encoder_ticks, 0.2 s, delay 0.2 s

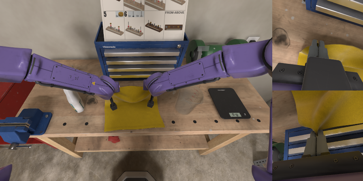R joints 127 13 38 109 -103 -50 123, 571 -82 1015, 63 0 -77, 1 100 0, 6. L joints 129 21 36 116 -105 -56 129, 555 132 1015, 63 7 -77, 12 -99 0, 6. Torso joints 833. Base. Head 0 52. Camera 125 0 1542, 61 0 -79, 0 -100 0
3494,2199,2480,3293,875,1480,3444,6,3512,2283,2461,3367,852,1412,3511,6,833,0,0,2048,2048,2640

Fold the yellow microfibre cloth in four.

3530,2212,2478,3371,842,1448,3509,7,3547,2296,2458,3443,830,1386,3556,7,833,0,0,2048,2047,2640
